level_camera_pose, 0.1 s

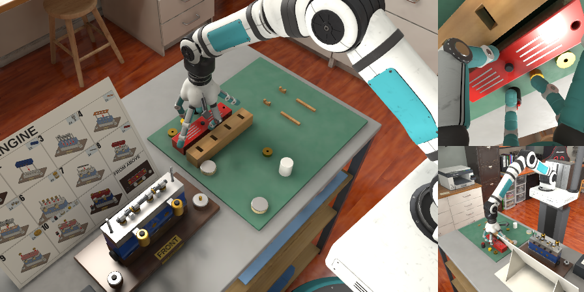R -41 893 816, 0 100 0, -72 0 69, 58, tips 0 -37 147, 113 -36 129, 22 30 146, -22 30 146, -109 -35 133. Base. Camera 951, 1 78 63, 100 -1 0
R490723454500600500428500569058t500500500i500500500m500500500r500500500l500500500 B500500500

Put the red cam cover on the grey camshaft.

R490724454500600500428500569058m500501500r500499500l496499496
